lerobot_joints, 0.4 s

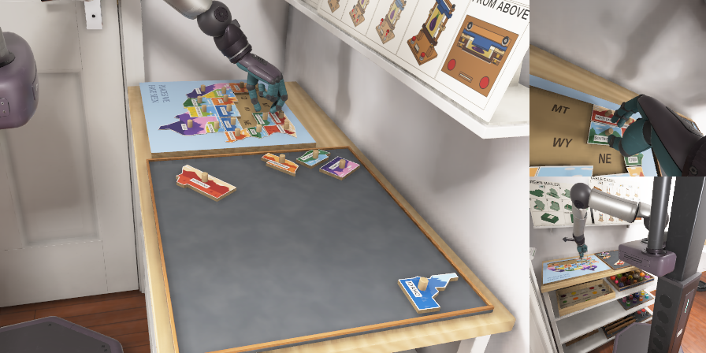R joints -55 74 -50 82 30 18 45, 650 169 48, 5 -3 -100, 88 -47 6, 21, tips 15 29 125, 24 65 126, 6 65 125, -10 41 61, -21 39 56. Torso joints 719. Base. Camera 165 -879 511, 37 79 -49, 92 -39 6
{"j1.pos": -55.1, "j2.pos": 73.9, "j3.pos": -49.6, "j4.pos": 82.0, "j5.pos": 29.6, "j6.pos": 18.4, "j7.pos": 45.0, "grip.pos": 22, "thumb_x.pos": 14.9, "thumb_y.pos": 28.8, "thumb_z.pos": 124.5, "index_x.pos": 23.9, "index_y.pos": 65.1, "index_z.pos": 125.7, "middle_x.pos": 6.3, "middle_y.pos": 65.0, "middle_z.pos": 125.4, "ring_x.pos": -9.9, "ring_y.pos": 41.0, "ring_z.pos": 60.8, "little_x.pos": -21.4, "little_y.pos": 39.0, "little_z.pos": 55.7, "t1.pos": 719.5, "forward.pos": 0.0, "left.pos": 0.0, "turn_left.pos": 0.0}

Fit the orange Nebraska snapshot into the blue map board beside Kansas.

{"j1.pos": -41.5, "j2.pos": 62.1, "j3.pos": -33.8, "j4.pos": 92.4, "j5.pos": 21.9, "j6.pos": 0.7, "j7.pos": 26.6, "grip.pos": 21, "thumb_x.pos": 14.8, "thumb_y.pos": 29.1, "thumb_z.pos": 124.5, "index_x.pos": 23.9, "index_y.pos": 64.9, "index_z.pos": 125.7, "middle_x.pos": 6.3, "middle_y.pos": 64.5, "middle_z.pos": 125.4, "ring_x.pos": -9.8, "ring_y.pos": 41.5, "ring_z.pos": 65.1, "little_x.pos": -21.4, "little_y.pos": 39.1, "little_z.pos": 58.5, "t1.pos": 719.5, "forward.pos": -0.1, "left.pos": -0.1, "turn_left.pos": 0.0}
